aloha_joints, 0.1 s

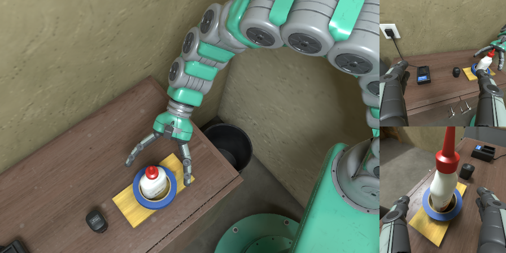R joints 6 11 -8 28 75 24 -63, 523 32 96, -8 80 -59, 98 17 8, 126, tips 0 -75 146, 12 74 147, -12 74 146. L joints 46 5 28 31 17 16 -22, 518 387 252, 73 -57 -38, -62 -79 0, 126, tips 0 75 145, 12 -74 147, -12 -74 147. Camera 373 242 939, 15 -38 -91, -88 -47 5
[0.802, 0.087, 0.492, 0.537, 0.305, 0.273, -0.376, 1.00, 0.000, 0.075, 0.145, 0.012, -0.074, 0.147, -0.012, -0.074, 0.147, 0.111, 0.191, -0.137, 0.497, 1.301, 0.420, -1.097, 1.00, 0.000, -0.075, 0.146, 0.012, 0.074, 0.147, -0.012, 0.074, 0.146]

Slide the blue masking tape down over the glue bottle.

[0.802, 0.086, 0.492, 0.537, 0.305, 0.273, -0.376, 1.00, 0.000, 0.075, 0.145, 0.012, -0.074, 0.147, -0.012, -0.074, 0.147, 0.184, 0.167, -0.171, 0.484, 1.276, 0.458, -1.023, 1.00, 0.000, -0.075, 0.146, 0.012, 0.073, 0.147, -0.012, 0.074, 0.147]
